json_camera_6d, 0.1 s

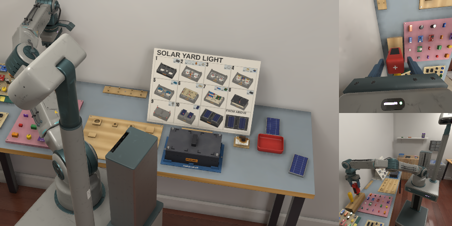R -465 -243 2071, -1 73 68, -16 67 -72, 66. Base. Camera 1453, 3 -73 -69
{"arm": {"position": [-0.465, -0.243, 2.071], "rotation": [0.986, 0.122, -0.110, -0.164, 0.670, -0.724], "gripper": 0.066}, "base": [0.000, 0.000, 0.000]}

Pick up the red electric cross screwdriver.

{"arm": {"position": [-0.466, -0.224, 2.089], "rotation": [0.986, 0.122, -0.111, -0.165, 0.670, -0.724], "gripper": 0.066}, "base": [0.000, 0.000, 0.000]}
